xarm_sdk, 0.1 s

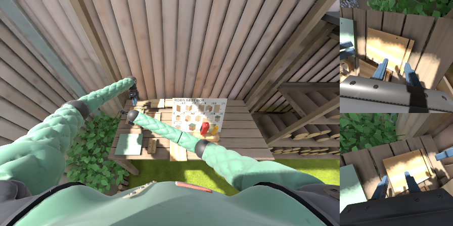R 682 324 850, 43 38 -82, 90 -19 38, 45. L 865 331 849, -42 0 -91, 91 -1 -42, 45. Base. Head 0 52. Camera 142 5 1643, 61 0 -79, 0 -100 0
right.set_servo_cartesian([682.4, 324.4, 849.8, 155.0, -24.7, 89.4])
right.set_gripper_position(349)
left.set_servo_cartesian([865.5, 331.0, 848.6, -155.4, 0.4, 89.2])
left.set_gripper_position(346)
base.move(0.0, 0.0, 0.0)
head.move(0.0, 51.9)

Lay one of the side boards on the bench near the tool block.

right.set_servo_cartesian([682.4, 324.5, 846.0, 155.0, -24.7, 89.4])
left.set_servo_cartesian([865.7, 331.1, 844.5, -155.4, 0.4, 89.2])
